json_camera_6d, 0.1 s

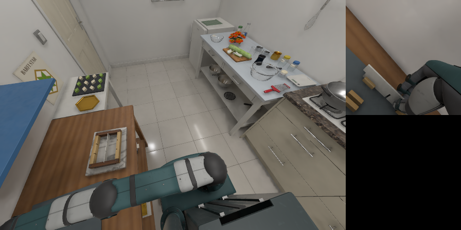R -654 530 508, -14 56 82, -94 20 -29, 0, tips 15 39 124, 24 54 125, 6 54 125. Base. Camera 753, 0 -58 -81
{"arm": {"position": [-0.654, 0.530, 0.508], "rotation": [0.325, 0.808, -0.492, -0.935, 0.197, -0.294], "gripper": 0.000, "thumb": [0.015, 0.039, 0.124], "index": [0.024, 0.054, 0.125], "middle": [0.006, 0.054, 0.125]}, "base": [0.000, 0.000, 0.000]}

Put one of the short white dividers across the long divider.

{"arm": {"position": [-0.654, 0.527, 0.504], "rotation": [0.324, 0.807, -0.494, -0.935, 0.193, -0.298], "gripper": 0.000, "thumb": [0.016, 0.048, 0.122], "index": [0.023, 0.049, 0.124], "middle": [0.007, 0.050, 0.124]}, "base": [0.000, 0.000, 0.000]}
